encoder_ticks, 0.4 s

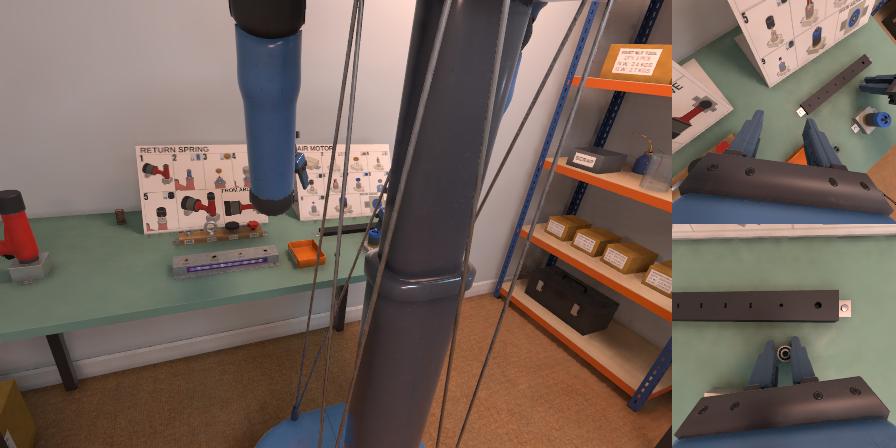R joints 13 -3 85 14 -57 149, 501 -264 20, 46 11 -88, 23 -97 0, 21. L joints -13 11 100 16 -85 150, 565 42 201, 35 -36 -87, -71 -71 0, 56. Torso joints 779. Base. Camera -538 319 603, 84 -33 -43, -33 -94 8
2192,2012,3015,2208,1402,3744,21,1899,2177,3183,2225,1077,3758,56,779,0,0,2048

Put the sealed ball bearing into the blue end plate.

2192,2004,3046,2206,1379,3748,0,1899,2177,3184,2225,1077,3758,56,779,0,0,2048
